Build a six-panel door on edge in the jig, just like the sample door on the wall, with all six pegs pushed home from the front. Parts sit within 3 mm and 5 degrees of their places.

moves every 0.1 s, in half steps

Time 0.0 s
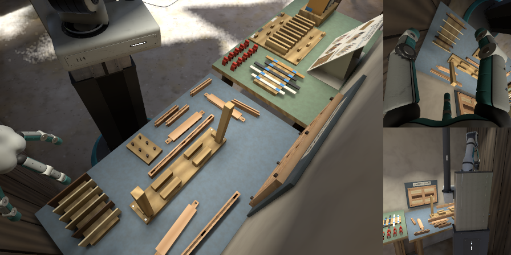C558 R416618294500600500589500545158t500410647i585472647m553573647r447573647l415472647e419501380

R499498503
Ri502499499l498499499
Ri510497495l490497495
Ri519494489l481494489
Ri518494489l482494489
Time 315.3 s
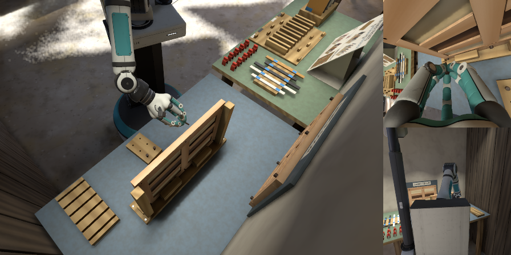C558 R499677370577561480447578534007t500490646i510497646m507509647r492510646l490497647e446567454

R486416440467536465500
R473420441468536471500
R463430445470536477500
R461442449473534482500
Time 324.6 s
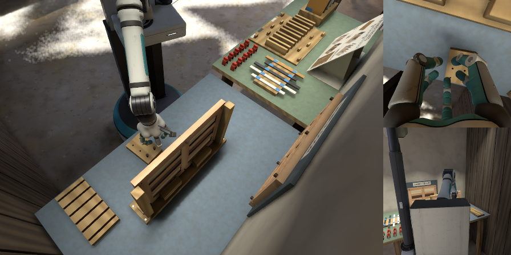C558 R472703366507599507401508487040t500472647i527491646m516523646r483523646l473491647e454580441

R458532456483478550500
R474528462482480541500
R491520475483484528500
R499514488488490518500
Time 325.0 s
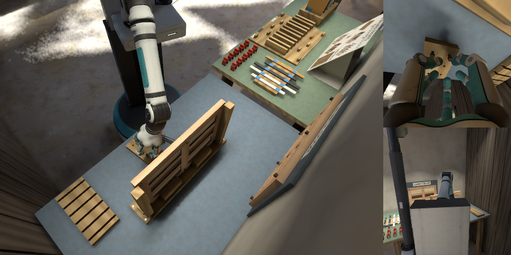C558 R463711356473596493408472472040t500472647i527491646m516523646r483523646l473491647e460587437

R501506497
R500502500497498502500
hold
hold
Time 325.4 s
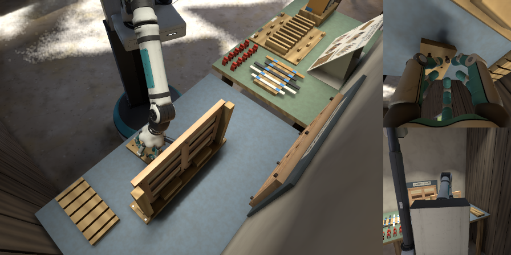C558 R464712355469595489410467471040t500472647i527491646m516523646r483523646l473491647e461587437

hold
R498506497t500504500i497501500m499497500r502497500l503501500
R496514493t500506500i496502500m498496500r503496500l505501500
R496522493500498500500i496502500
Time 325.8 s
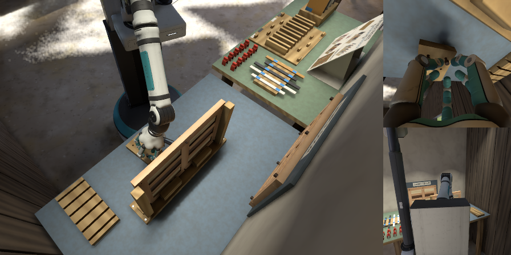C558 R463714354469595489410467471033t500476647i524492646m515520646r485520647l476492647e461589436

R497524492t500506500i496502500m497496500r503496500l505501500
R498522494t500505500i496501500m497496500r503496500l505502500
R499518498500500500500t500505500i496501500m497496500r503496500l505502500
R498512501t500506500i495501500m497496500r503496500l505502500
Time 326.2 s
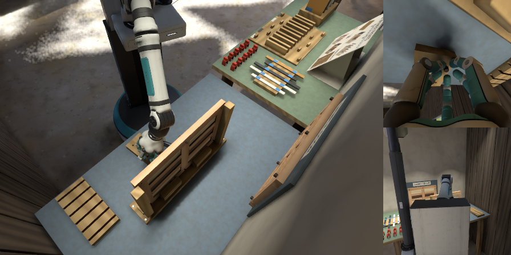C558 R463719353469594489410467470022t500482647i520493647m512516647r488516647l482494647e462592434

R498508501t500506500i495502500m497496500r503496500l505502500
R498504501t500506500i495502500m497496500r503496500l505502500
Rt500506500i495502500m497496500r503496500l505502500
Rt500506500i495502500m497496500r503495500l506502500
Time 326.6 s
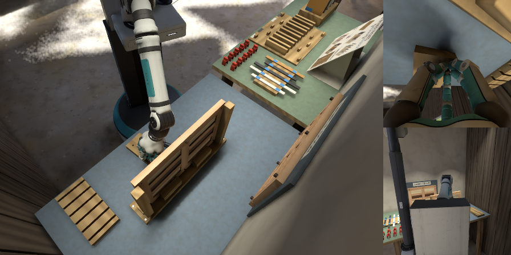C558 R463720353469594489410467470012t500489648i514495647m509512647r491512647l487496647e462593433

Rt500501500i495502500m497496500r501499500l506502500
Rt500500499i494502500m499499499l507502499
Ri494502499l502500498
R497498502503500493500i492502501l501500498
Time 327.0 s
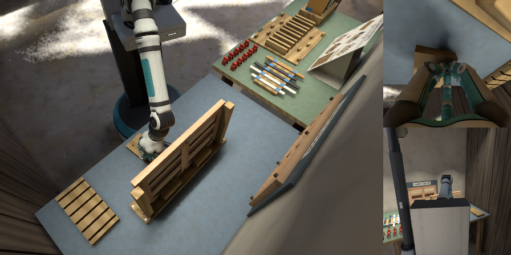C558 R463720353470595489410468470012t500488648i511497648m509512647r491513648l488496648e462593434

R496494501506500487500t500506498i494501497m495494497r504494497l508502496
R494486499504500485500t500510495i489503492m492489494r508489493l514504493
R497478499504500488500i487504489m492489493r508488492l516505492
R498468501502500492500t500509495r508490493l514505492
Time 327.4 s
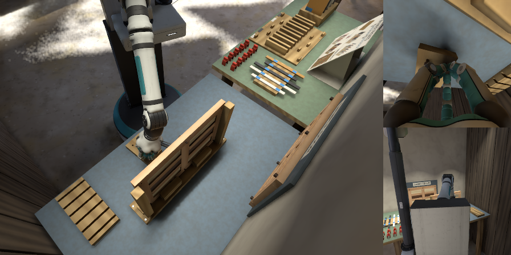C558 R463718353478597492408477469008t500490647i510497648m508510647r492511647l490496648e459591434

R498462501i488503492m492490493
R498464501i488503493
R498470501
R498482501
